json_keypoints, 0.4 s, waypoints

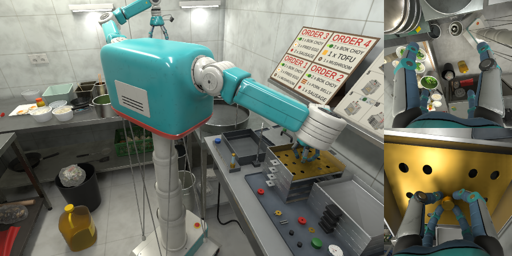R 309 -537 152, 0 0 -100, 22 -98 0, 29, tips 0 -21 123, 21 0 123, 0 21 123, -20 0 123. L 397 416 536, 0 0 -100, 0 -100 0, 126, tips 0 73 123, 73 0 123, 0 -73 123, -73 0 123. Base. Camera -541 -649 746, 65 56 -52, 65 -76 -2
{"right": {"points": [309.1, -536.4, 272.0, 303.5, -512.9, 152.0, 314.2, -560.4, 152.0], "thumb": [0.0, -21.1, 122.9], "index": [21.3, 0.0, 123.3], "middle": [0.0, 21.0, 123.2], "ring": [-20.1, 0.0, 123.4]}, "left": {"points": [396.3, 415.6, 656.3, 396.5, 342.6, 536.3, 396.5, 488.7, 536.4], "thumb": [0.0, 72.7, 123.1], "index": [72.8, 0.0, 123.1], "middle": [0.0, -72.8, 123.1], "ring": [-72.8, 0.0, 123.1]}, "base": [0.0, 0.0, 0.000]}

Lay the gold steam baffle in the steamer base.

{"right": {"points": [309.0, -536.5, 272.0, 304.6, -518.2, 152.0, 312.9, -555.2, 152.0], "thumb": [0.0, -14.5, 122.9], "index": [13.4, 0.0, 123.4], "middle": [0.0, 17.4, 123.4], "ring": [-18.6, 0.0, 123.4]}}
